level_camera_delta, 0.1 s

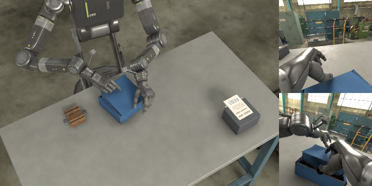R -140 1535 1138, 60 80 3, 62 -44 -65, 29, tips 16 17 125, 15 79 125, 7 43 74, -10 41 69, -22 40 59. L -18 1546 1012, -26 75 -61, -63 35 70, 33, tips 16 -12 125, 15 -76 126, 6 -43 74, -10 -41 66, -21 -39 59. Base. Camera 1634, -1 81 58, 100 1 0

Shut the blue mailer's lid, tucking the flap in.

R498501502504500504503t499497500i500505500m500500500r499500500l500500500 L504491496500500500508t498508499i500500500m500500500r500500500l500500500 B500500500
